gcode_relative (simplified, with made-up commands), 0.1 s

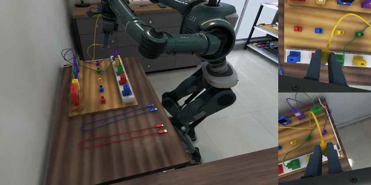R 552 -107 313, 55 13 -82, 22 -98 0, 11. L 533 185 257, 22 4 -97, 20 -98 0, 15. Base. Camera 297 993 614, 7 -78 -62, -100 -9 0

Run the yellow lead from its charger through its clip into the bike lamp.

T1 G91 G1 X17.6 Y-7.8 Z-0.4 A0.6 B-2.1 C1.1 S0.3
T2 G91 G1 X7.5 Y-12.0 Z-19.2 A-0.5 B1.9 C0.8 S0.0
